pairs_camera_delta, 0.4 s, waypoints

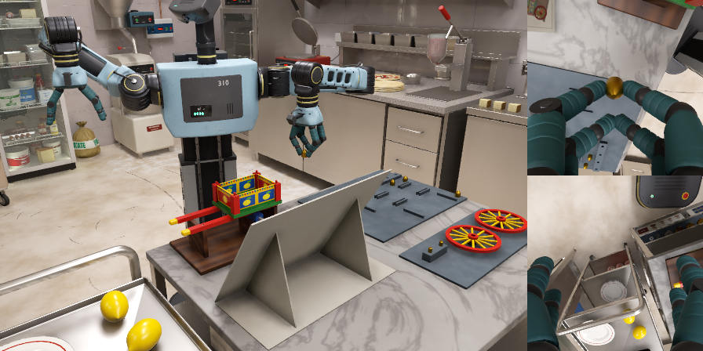R -502 -159 1189, 2 93 37, 96 -12 25, 112, tips 19 -66 131, 19 66 131, -19 66 131, -19 -66 131. L 129 -75 1291, 5 91 40, -77 -22 59, 12, tips 19 13 131, 19 -15 131, -19 -5 128, -19 6 128. Base. Camera 645, -2 -93 -37

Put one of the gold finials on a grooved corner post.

R: position x=-1 y=+0 z=+0 rotation rx=+0.1 ry=+0.1 rz=-0.2 | L: position x=-78 y=+48 z=-64 rotation rx=-1.5 ry=+15.6 rz=+4.4 grip=-12 thumb thumb_x=+0 thumb_y=-12 thumb_z=-5 index index_x=+0 index_y=+20 index_z=-9 middle middle_x=+0 middle_y=+10 middle_z=-5 ring ring_x=+0 ring_y=-10 ring_z=-5 | base forward=+0 left=+0 turn_left=+0.0
